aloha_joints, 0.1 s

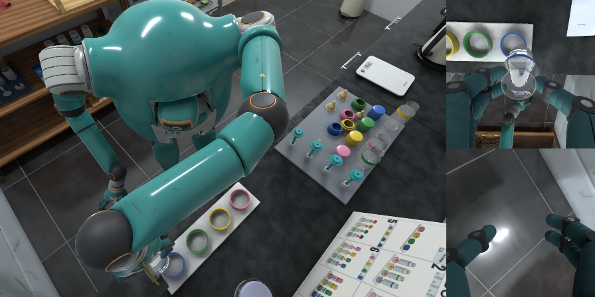R joints -18 24 -21 93 149 45 -37, 149 -386 465, 35 -37 -86, -15 -93 34, 61, tips 0 -39 145, 12 39 146, -12 39 146. L joints 123 9 -78 54 -78 90 5, 479 -165 980, 0 -1 -100, 41 -91 0, 32, tips 0 24 145, 12 -25 147, -12 -25 147. Torso joints 438. Base. Camera 576 -50 1536, -48 19 -86, 33 94 3
[2.138, 0.152, -1.369, 0.949, -1.356, 1.573, 0.093, 0.26, 0.000, 0.024, 0.145, 0.012, -0.025, 0.147, -0.012, -0.025, 0.147, -0.317, 0.424, -0.365, 1.617, 2.597, 0.783, -0.638, 0.48, 0.000, -0.039, 0.145, 0.012, 0.039, 0.146, -0.012, 0.039, 0.146, 0.438, 0.000, 0.000, 0.000]

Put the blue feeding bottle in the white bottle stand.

[2.137, 0.156, -1.368, 0.958, -1.358, 1.568, 0.097, 0.14, 0.000, 0.011, 0.141, 0.012, -0.014, 0.144, -0.012, -0.014, 0.144, -0.317, 0.425, -0.365, 1.616, 2.597, 0.782, -0.637, 0.48, 0.000, -0.039, 0.145, 0.012, 0.039, 0.146, -0.012, 0.039, 0.146, 0.438, 0.000, 0.000, 0.000]
